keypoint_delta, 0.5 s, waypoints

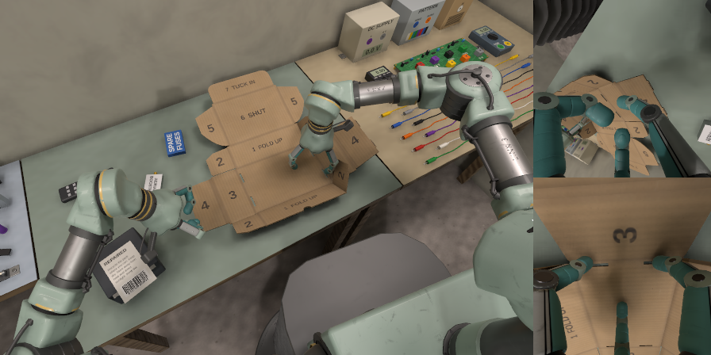R 136 744 515, 0 100 1, -16 1 -99, 88, tips 0 -51 147, 45 27 147, -45 26 147. L -160 669 289, 44 88 17, -82 47 -31, 10, tips 0 0 147, 17 -10 108, -16 -9 108. Base. Camera 763, 1 85 52, 100 -1 0

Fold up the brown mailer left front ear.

R500501498499501502496500494t500497500i500500500m500500500 L501500501494502497502498500t500500500i500500501m500500500 B500500500
